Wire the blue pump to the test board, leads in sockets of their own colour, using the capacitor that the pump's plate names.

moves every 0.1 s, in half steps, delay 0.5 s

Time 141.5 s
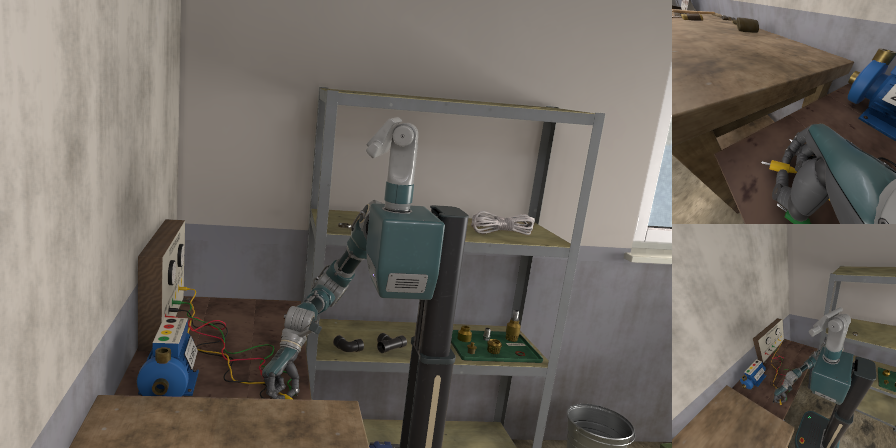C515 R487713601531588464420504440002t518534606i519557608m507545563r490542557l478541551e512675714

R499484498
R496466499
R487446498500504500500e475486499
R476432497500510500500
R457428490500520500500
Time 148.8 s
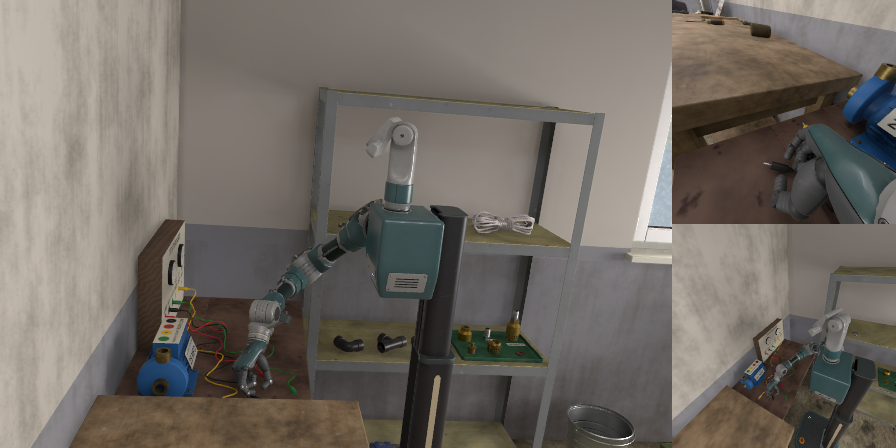C515 R469713603538588473437503422012t517527607i517566608m506543574r490540566l479539559e488658714

R501502498
R501508491502500499500
R503514482
R502518485
R502520493
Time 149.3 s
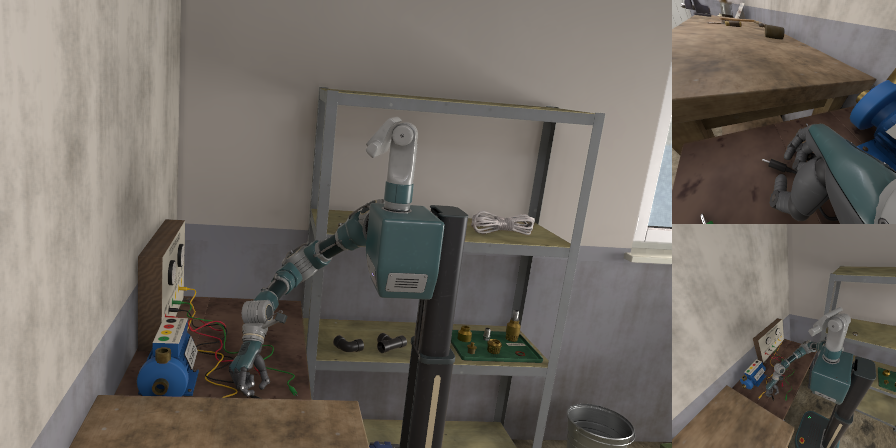C515 R468713603540588475442503418012t517527607i517566608m506543574r490540566l479539559e487657714

R502518499
R502512499
R502506499
hold
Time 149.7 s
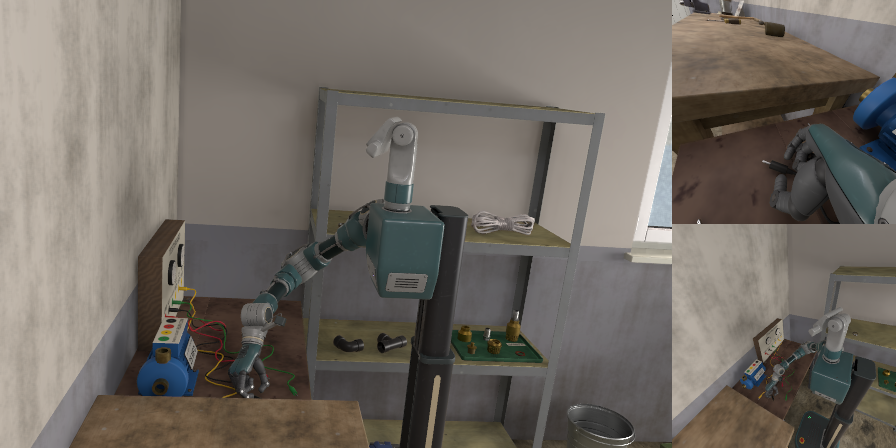C515 R468716601540588476443504418012t517527607i517566608m506543574r490540566l479539559e486658711

Rt500503499i500497500
Rt500505499i500495500
hold
Ri500495500
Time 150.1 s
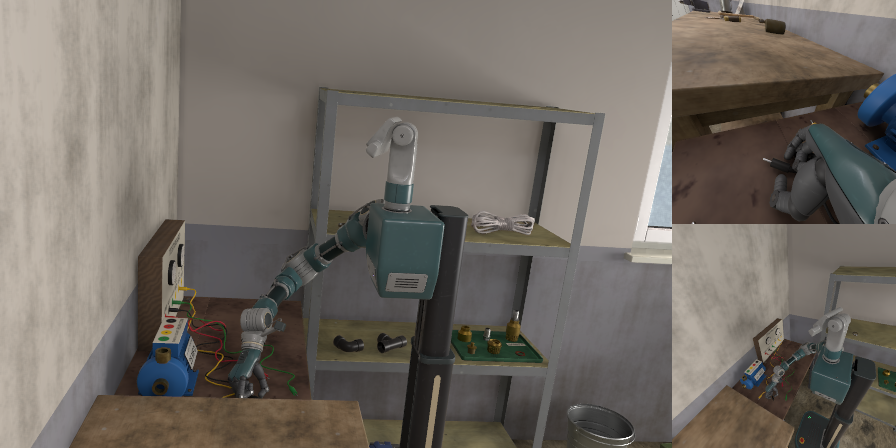C515 R468718601540588476442504418012t517527607i518566608m506543574r490540566l479539559e487659710

Rt500502500i500495500
hold
Rt500502500i500495500
Rt500503500i500500501
Rt501501499i501498499
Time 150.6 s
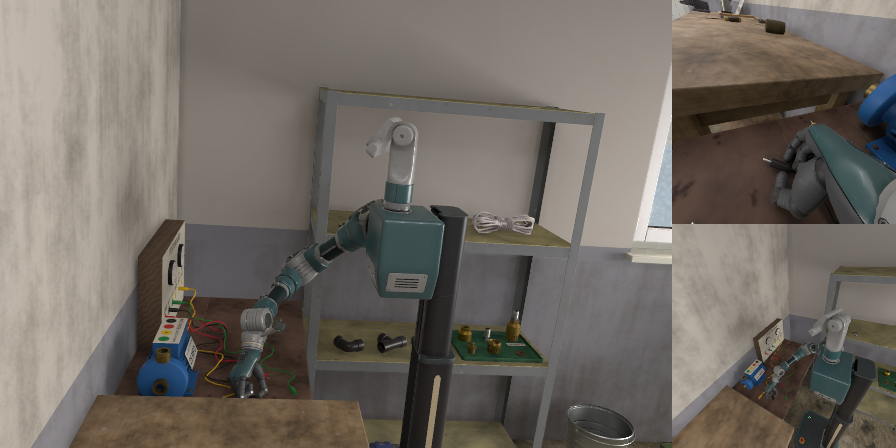C515 R468718601540588476442503418005t517532606i518562608m506543574r490540566l479539559e487659710

Rt501505497i501494497m500501498r500500498l500500498
Rt502509495i502489494m501500497r500500497
Rt501506497i501493496l500500497
Rt501504498i501495498m500500497r500500497
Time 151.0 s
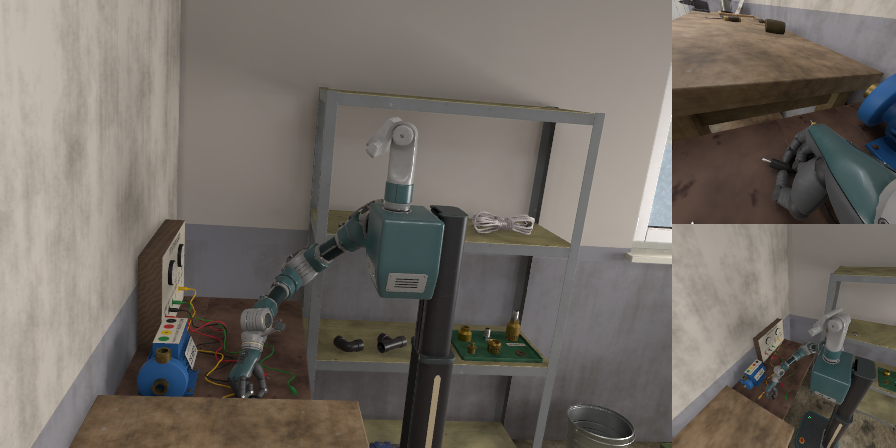C515 R468718601540588476442504418002t517534606i518558608m506543574r490540566l479539559e487659711

Rt500504499m500500497r500500497l501501498
Rm500500497r500500497l501501498
Rt500505498m500500497r500500497l501501498
Rt501506497i501493497m500500497r500500497l500500498
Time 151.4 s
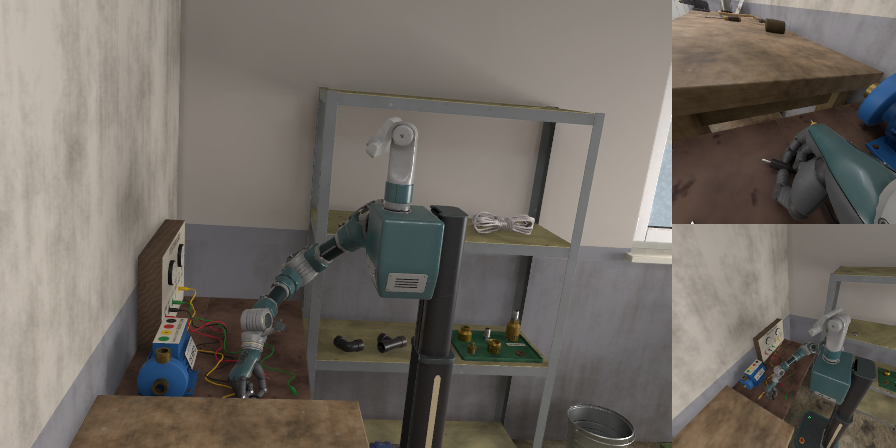C515 R468718601540588476442504418000t518535605i519557607m507543571r490540563l479540557e487659711

Rt501505498i501495498m500500497l500500498
Rt500504498m500500497r500501497l500500498
R504494499t500505498m500501498l500501498
R504486499t500506497i500493497
R504474501t500504498i500495497m500501499r499501499
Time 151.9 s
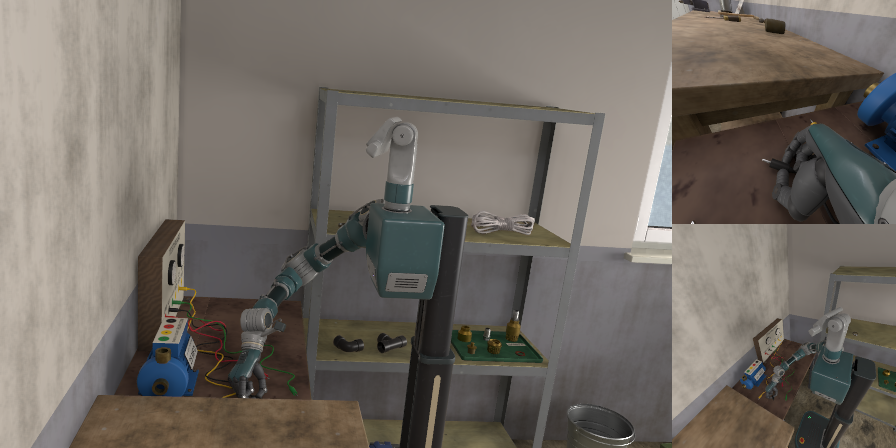C515 R468718601540588476442504418001t518534606i519557607m507543567r490540560l479541554e487659711

R505466503t501504498m500501499
R504474501r499502499
hold
R501498498
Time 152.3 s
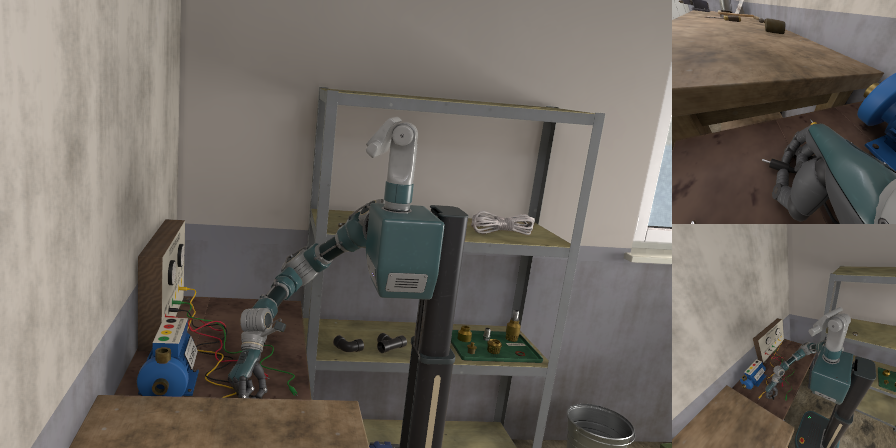C515 R468718602540588476442504418001t517535606i519557608m507544564r491541557l479541552e487659711

hold
R502496499
R498480501501500504500
R492460500505498509500
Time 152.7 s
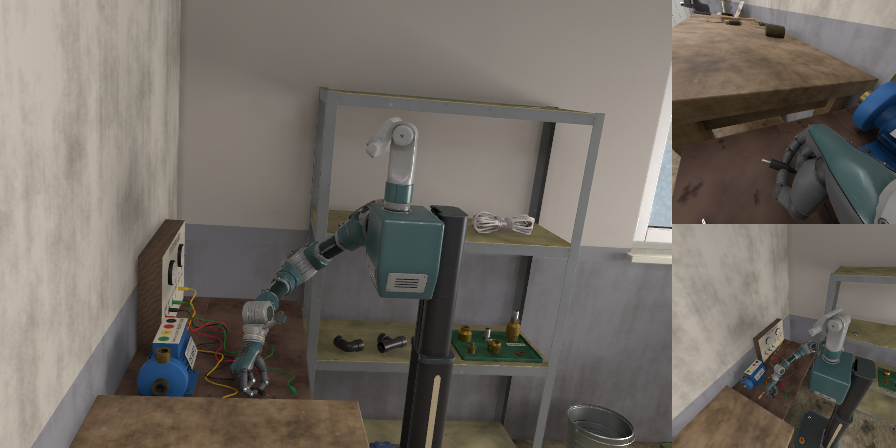C515 R469713602540588476442504418001t518534606i518557607m506545563r490542556l478542551e486658712

R482442503510496518500
R472430511513494528500t500505498
R462422518515492535500
R453420525519492540500e467446510
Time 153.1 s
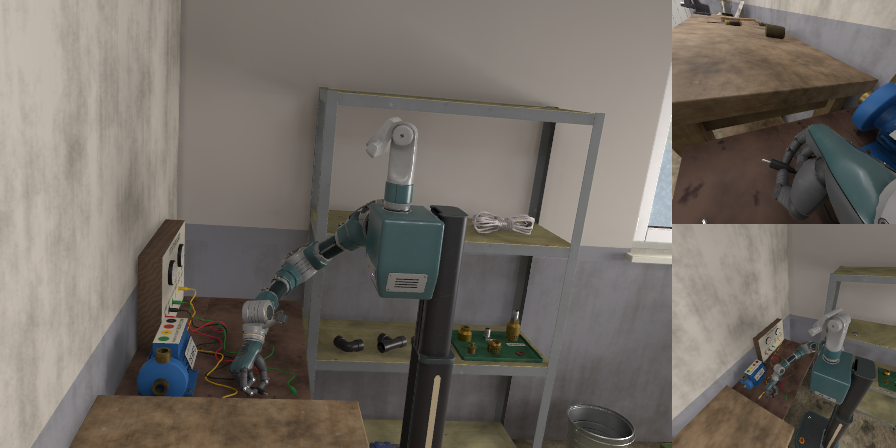C515 R469712602540588476442504418001t518534606i519557607m506545563r490543556l478542551e486657713

R448424528521492542500e469444509
R445428531522492544500t501506497i501493497e474446510
R443434532520492544500t501505498i501495498e480452510
R441440533520490544500t501504498
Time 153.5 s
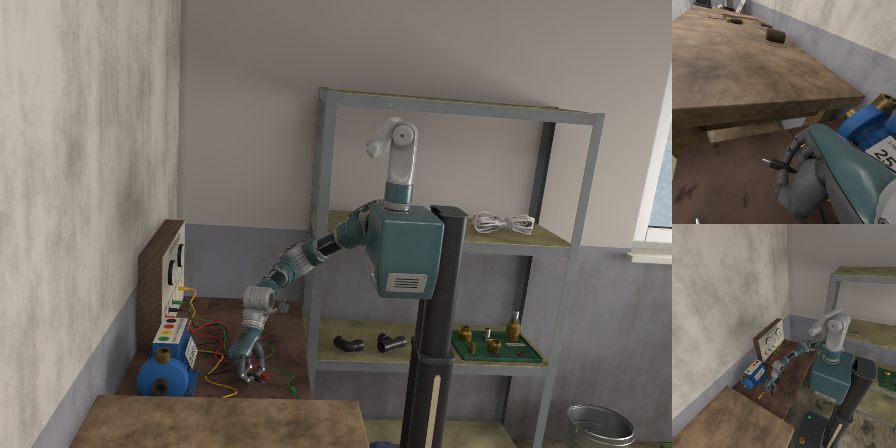C515 R463700604527595483445501417001t518534606i519557607m506545563r490543556l478542551e481650714

R440444535520490544500
R438448536522492544500i501495497
R436452536520492544500
R433458535520492546500
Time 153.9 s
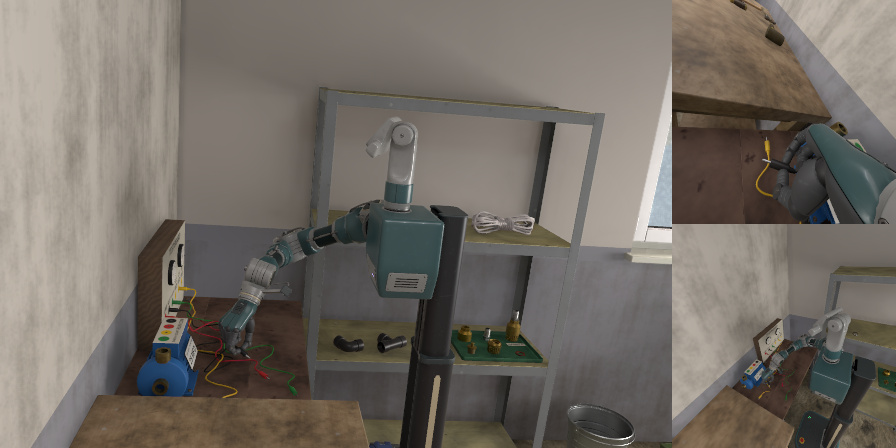C515 R451685611497600498450496413001t517534606i519557608m506545563r490543556l478542551e476640716

R429462536520492546500
R427466535522492546500
R426472531522490544500e502480514
R425478529520490544500
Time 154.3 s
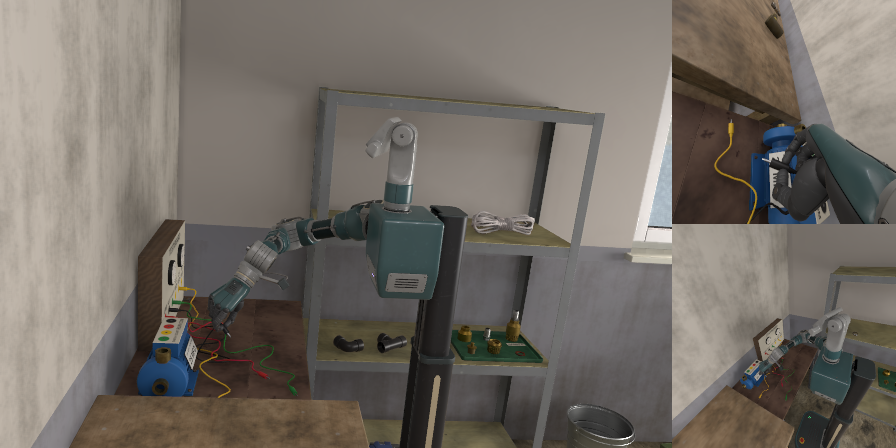C515 R438675618470595508457494410002t518534606i519557608m506545563r490543556l478542551e474633718

R430486523519492540500
R438498517514494533500t500505498
R448506507509496522500
R459510502505498511500
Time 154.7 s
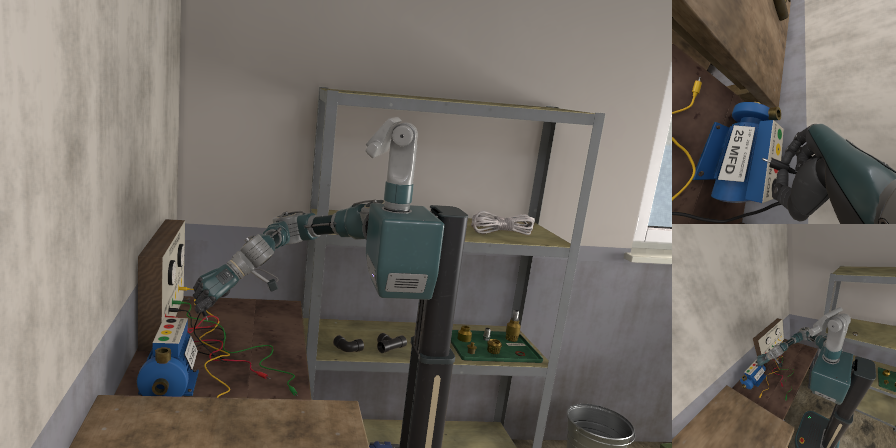C515 R422666626441578518464495407002t518534606i519557608m506545563r490543556l478542551e475629721

R479506498t500506498i501494498
hold
hold
hold
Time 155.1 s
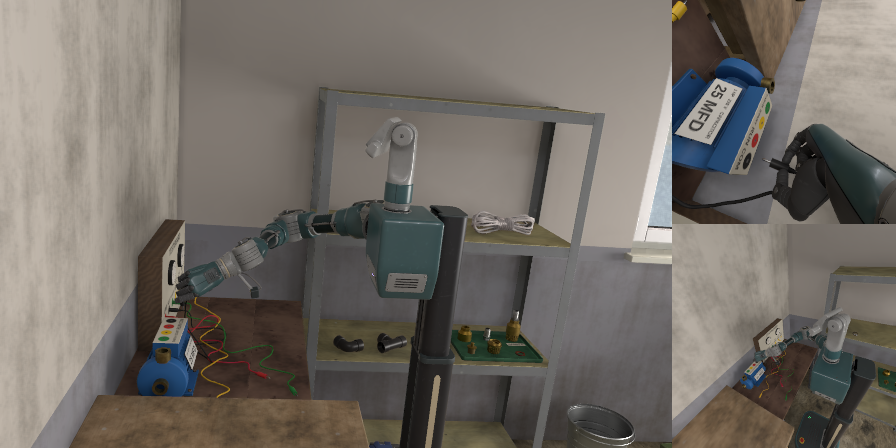C515 R406663632421556523471497404002t518534606i519557608m506545563r490543556l478542551e475628722

R502498499
hold
hold
hold
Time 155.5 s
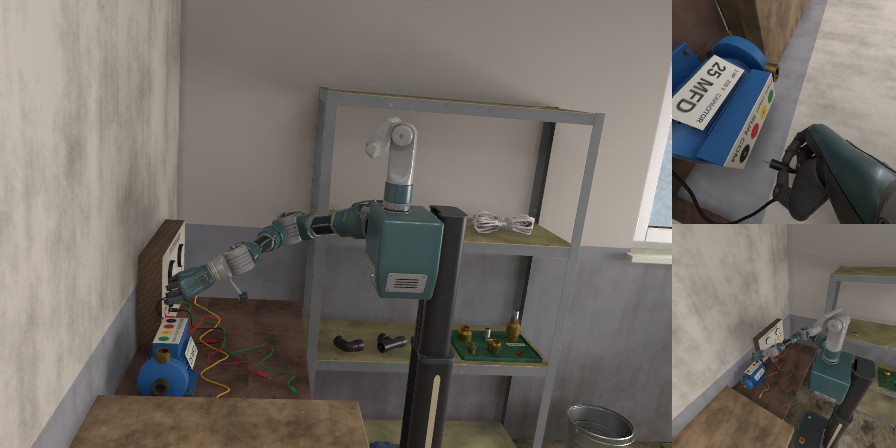C515 R400664632418552523472498404001t517534606i519557608m506545563r490543556l478542551e475629721

hold
hold
hold
hold
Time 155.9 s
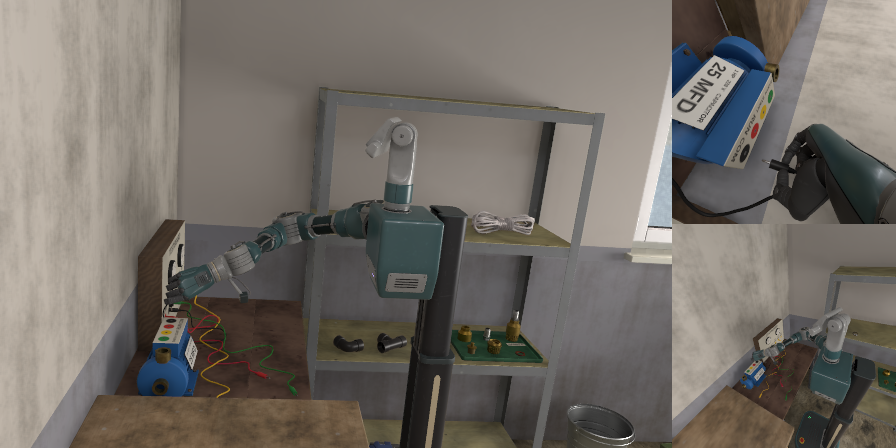C515 R400664632418552523472498404001t517534606i519557608m506545563r490543556l478542551e475629721

hold
hold
hold
R503510497
